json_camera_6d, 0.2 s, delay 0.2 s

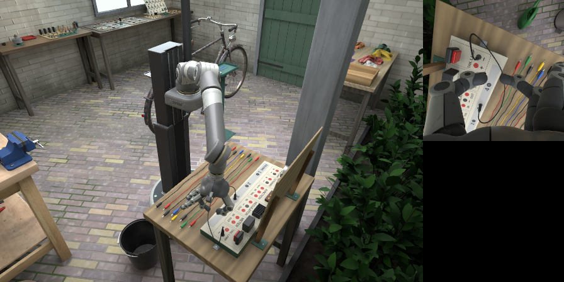R 7 290 1125, -6 88 48, -94 -20 26, 23, tips 0 -24 158, 30 121 160, 0 22 160, -30 124 158. Base. Camera 1039, 1 -81 -59
{"arm": {"position": [0.007, 0.290, 1.125], "rotation": [-0.324, 0.436, -0.840, -0.944, -0.202, 0.259], "gripper": 0.023, "thumb": [0.000, -0.024, 0.158], "index": [0.030, 0.121, 0.160], "middle": [0.000, 0.022, 0.160], "ring": [-0.030, 0.124, 0.158]}, "base": [0.000, 0.000, 0.000]}

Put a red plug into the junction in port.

{"arm": {"position": [-0.048, 0.300, 1.158], "rotation": [-0.653, 0.388, -0.650, -0.754, -0.420, 0.506], "gripper": 0.024, "thumb": [0.000, -0.025, 0.158], "index": [0.030, 0.125, 0.157], "middle": [0.000, 0.023, 0.160], "ring": [-0.030, 0.124, 0.158]}, "base": [0.000, 0.000, 0.000]}
